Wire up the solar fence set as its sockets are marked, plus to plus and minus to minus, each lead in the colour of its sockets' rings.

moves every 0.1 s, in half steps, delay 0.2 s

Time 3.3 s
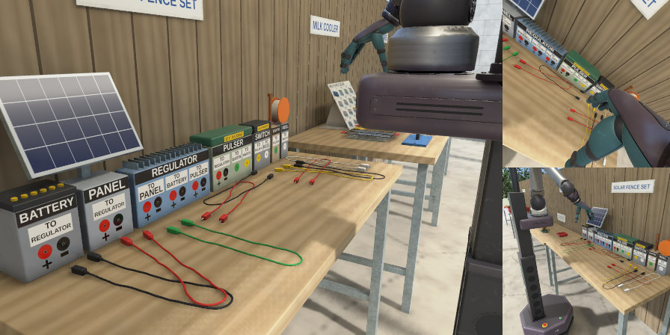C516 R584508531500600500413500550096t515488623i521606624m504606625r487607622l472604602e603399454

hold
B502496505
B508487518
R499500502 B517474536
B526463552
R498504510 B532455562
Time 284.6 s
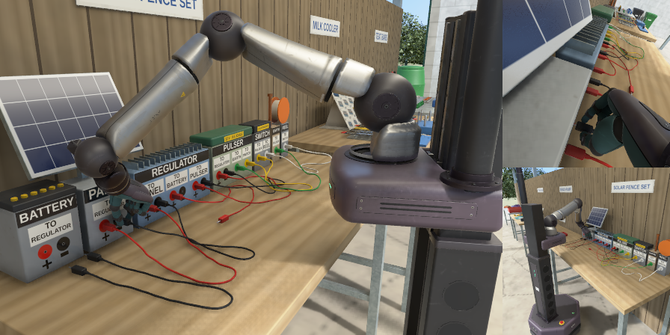C516 R430591463468592522554499584007t508531623i515562626m507545563r490543556l478542551e492489462

R535504483513494526500m500500504r500500502
Rt502501500i500499500m500501504r500500502l500500502
Rt501501500m500500502r500500502l500500502
Rm499500502
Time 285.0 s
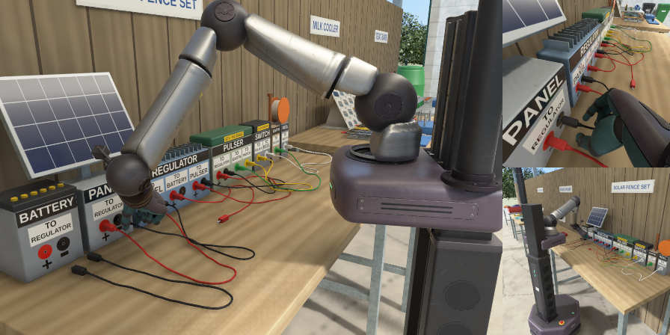C516 R437591459451582528550500587012t514528624i515566625m507544570r490541562l479539556e493484457

Rm499500502r500500502l500500502
Rm500500502r500500502l500500502
R501500502t501504500i501495500m500500502
R498500501l501500501
R497500502i500495500
Rt500503500i500495500
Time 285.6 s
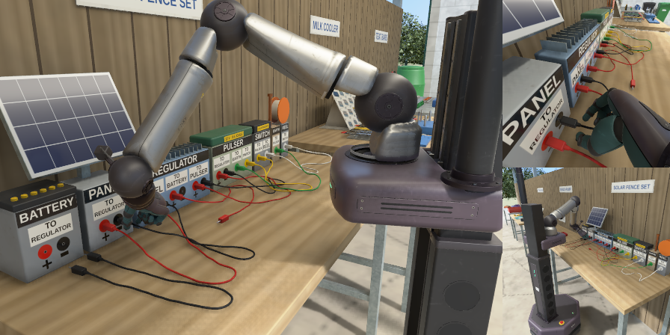C516 R437591459450582529550500587011t514529624i515565625m506544573r490541565l478539559e493484456

Rt500503500i500495500
R501498502t500503500i501495500
Rt500503500i501495500
R500498503t500503500
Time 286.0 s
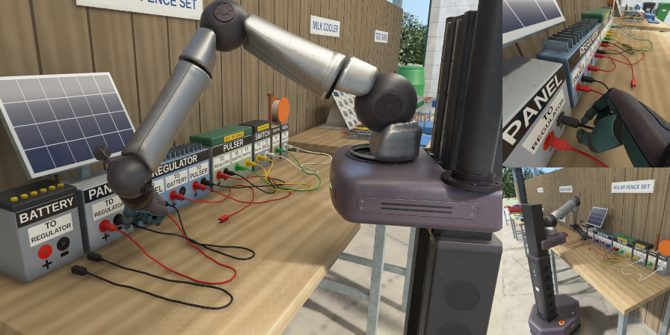C516 R436591460450582529550500587003t515533624i516558626m506544574r490541566l479539560e493484456

R495498504t500503501i500500499
R489498506t500504500
R485498510t501505498i501492497
R483498511t502515494i503480494m500500497r500500498l500500498
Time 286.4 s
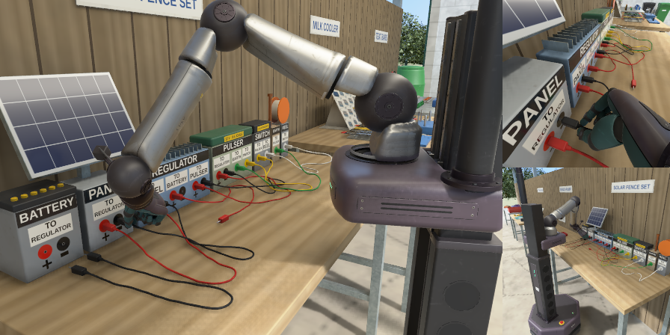C516 R436591460450582529550500587000t515537624i516555626m506544574r490541566l479539560e493484457

R477496513t504524489i506471487r500500497
R471496515t504526488i506470485m500500497l501500497
R468498515i506470485m500500497r500500497
R473500514m500500497r500500497l501500498
